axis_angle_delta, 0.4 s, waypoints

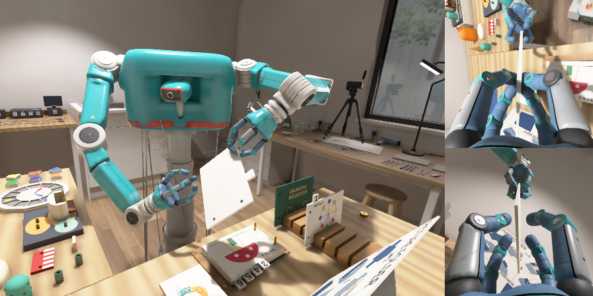R 453 15 188, 32 70 64, 84 -52 14, 29, tips 0 -21 123, 21 0 123, 0 21 123, -21 0 123. L 500 125 294, -9 -68 -73, -88 40 -26, 5, tips 0 9 120, 8 0 120, 0 -9 121, -10 0 121. Base. Camera 1086 -28 477, -94 20 -29, 19 98 5

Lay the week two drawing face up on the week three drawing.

right position: 0.4 2.0 2.0; gripper: 2.4; thumb: 0.0 0.5 0.0; index: -0.5 0.0 0.0; middle: 0.0 -0.3 0.0; ring: 0.5 0.0 0.0
left position: -0.1 0.0 0.1; rotation: -0.02 -0.89 -0.45 0.1; gripper: 0.0; thumb: 0.0 -1.5 -1.0; index: -2.4 -0.1 -1.9; middle: -0.1 2.4 -1.8; ring: 2.7 -0.1 -2.1
base: 0.0 0.0 0.0
